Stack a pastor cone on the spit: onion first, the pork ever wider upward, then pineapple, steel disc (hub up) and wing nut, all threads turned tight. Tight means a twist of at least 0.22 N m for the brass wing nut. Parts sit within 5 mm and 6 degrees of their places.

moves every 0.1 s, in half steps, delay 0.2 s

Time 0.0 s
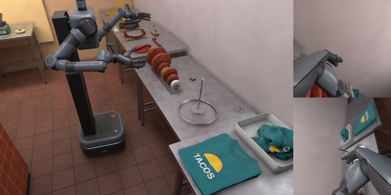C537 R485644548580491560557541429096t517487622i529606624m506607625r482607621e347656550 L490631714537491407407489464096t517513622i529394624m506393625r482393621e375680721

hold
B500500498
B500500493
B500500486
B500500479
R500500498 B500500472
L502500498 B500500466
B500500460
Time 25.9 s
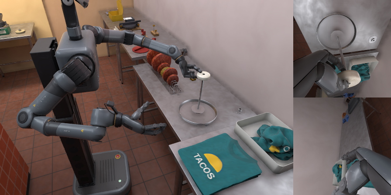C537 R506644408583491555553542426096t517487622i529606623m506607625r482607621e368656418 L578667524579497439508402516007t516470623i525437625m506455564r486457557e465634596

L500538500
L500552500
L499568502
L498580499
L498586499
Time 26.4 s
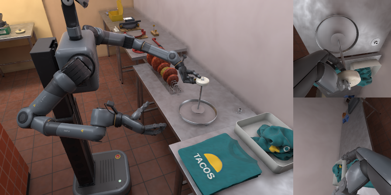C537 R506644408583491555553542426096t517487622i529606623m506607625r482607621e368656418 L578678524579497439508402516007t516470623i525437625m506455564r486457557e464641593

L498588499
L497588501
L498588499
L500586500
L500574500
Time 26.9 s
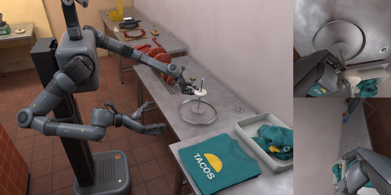C537 R506644408583491555553542426096t517487622i529606623m506607625r482607621e368656418 L578701524579497439508402516007t516470623i525437625m506455564r486457557e461655583

L498560499
L498542499
L497530501
L499516502
hold
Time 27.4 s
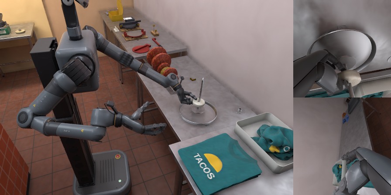C537 R506644408583491555553542426096t517487622i529606623m506607625r482607621e368656418 L578719524579496439508402516007t516470623i525437625m506455564r486457557e461663569

hold
hold
hold
hold
L499496502
hold
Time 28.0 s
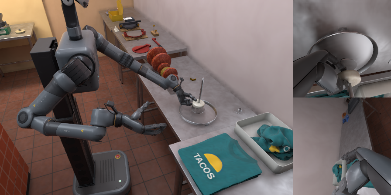C537 R506644408583491555553542426096t517487622i529606623m506607625r482607621e368656418 L578721524579497439508402516007t517470623i525437625m506455564r486457557e461663567

hold
L498500499
hold
L498500499501500503500t504489497i499511496
L497498501505502507500t501496499i499504499
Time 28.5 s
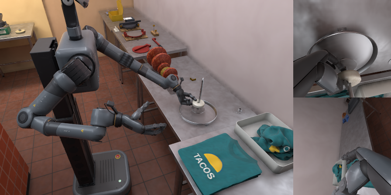C537 R506644408583491555553542426096t517487622i529606624m506607625r482607621e368656418 L578721524579497439508402516007t517470623i525437625m506455564r486457557e461663567

L496496503508502511500t500501500i500499500
L495498506511500514500i500499500
L491502509512500515500t500502500i500499500
L487504512511500514500t500502500i500499500
L485506512511500514500t500505500i500497500
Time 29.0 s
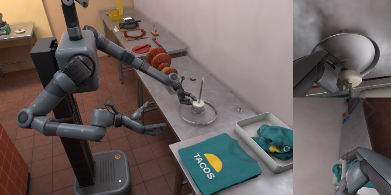C537 R506644408583491555553542426096t517487622i529606623m506607625r482607621e368656418 L577721525579508439517402509010t517472624i525434625m506455564r486457557e463660570

L487506513508500511500t500504500i500497499
L487504512505500507500
L485506508m500500501
L487508509m500501505r500501504
L490506506i500500501m500502507r500503506
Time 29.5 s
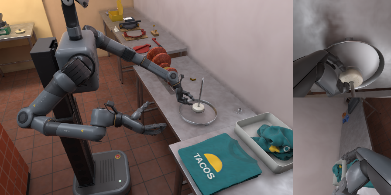C537 R506644408583491555553542426096t517487622i529606623m506607625r482607621e368656418 L573723528578520440526404502017t516476624i526431624m506455564r486457557e464655576

Lm500501508r500503507
Lm500500506r500501506
L501500498m500500504r500500504
L497496501502500501500i500501500
L486482511505500503500
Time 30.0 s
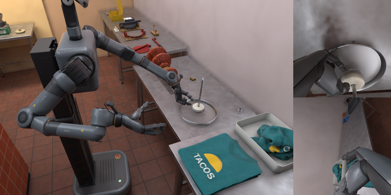C537 R506644408583491555553542426096t517487622i529606623m506607625r482607621e368656418 L571725529578520440527404502016t516476623i526431625m506456573r487460565e463656578

L470466523508502502500m500500501r500500501
L454452537513502505500
L444442548519502507500
L446448554525504508500
L456460556530504511500
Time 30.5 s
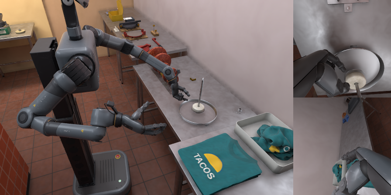C537 R506644409583491555553541426096t517487622i529606623m506607625r482607621e368656418 L564717535577527442529405494016t516476624i525432625m506457575r487460567e461648591

L469472554534504513500
L476480553535504511500
L477482555535504511500
L477482555534504513500
L477482554536504514500
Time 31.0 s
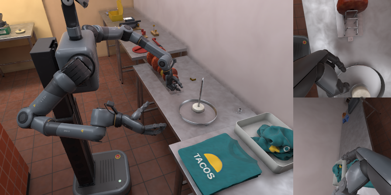C537 R506644408583491555553542426096t517487622i529606623m506607625r482607621e368656418 L553709550572550451537413466016t516476624i525432625m506457575r487460567e460629604

L477484554537504512500e510454498
L478484552535504511500
L478484552535504511500
L477484554537504512500
L477484554536504514500
